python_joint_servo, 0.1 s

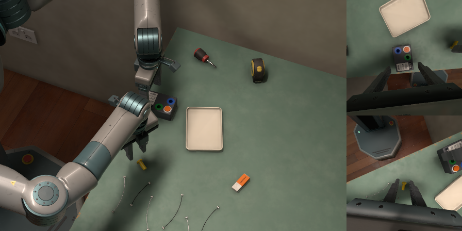R joints 76 -10 -93 81 -100 86 -67, 484 214 57, -6 2 -100, 38 93 0, 36. L joints 100 76 -122 129 77 -71 68, 416 407 70, 0 0 -100, 22 -98 0, 96. Torso joints 705. Camera 1029 -449 1573, -29 46 -84, 85 53 0
right.servo_j([1.327, -0.179, -1.617, 1.407, -1.749, 1.504, -1.161])
right.gripper.move(0.036)
left.servo_j([1.742, 1.318, -2.129, 2.260, 1.341, -1.240, 1.191])
left.gripper.move(0.096)
torso.move(0.705)

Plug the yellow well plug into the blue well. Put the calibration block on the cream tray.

right.servo_j([1.323, -0.181, -1.619, 1.401, -1.750, 1.502, -1.158])
left.servo_j([1.742, 1.317, -2.129, 2.259, 1.341, -1.239, 1.191])
